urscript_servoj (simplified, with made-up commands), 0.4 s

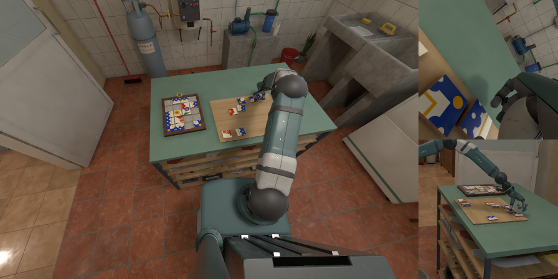R joints 16 58 70 12 -29, 766 -205 28, 3 -31 -95, 99 11 0, 32, tips 16 14 109, 16 80 110, 6 43 74. Torso joints 608. Base. Camera 7 172 723, 50 -1 -87, -2 -100 0
servoj([0.2787, 1.0147, 1.2150, 0.2032, -0.4999])
rq_move(169)
set_thumb([0.016, 0.014, 0.109])
set_index([0.016, 0.080, 0.110])
set_middle([0.006, 0.043, 0.074])
set_torso([0.608])
set_base([0.000, 0.000, 0.0000])

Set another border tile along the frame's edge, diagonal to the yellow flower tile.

servoj([0.2796, 1.0333, 1.2075, 0.1914, -0.4944])
set_middle([0.006, 0.043, 0.075])
set_base([0.000, 0.000, -0.0002])
